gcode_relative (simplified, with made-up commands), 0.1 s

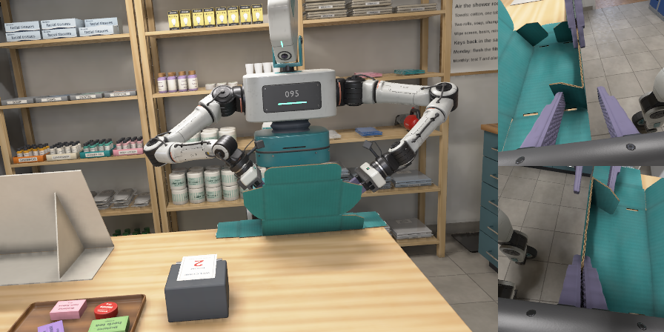R 393 -76 35, 1 62 -79, 100 -1 0, 3. L 402 80 37, 0 -83 -56, -100 0 0, 54. Base. Camera 1736 -170 497, -97 0 -23, 2 100 -7

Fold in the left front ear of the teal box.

T1 G91 G1 X0.0 Y0.0 Z0.0 A0.0 B0.0 C0.0 S0.2
T2 G91 G1 X-0.9 Y-7.2 Z-0.5 A0.0 B0.0 C0.0 S29.5
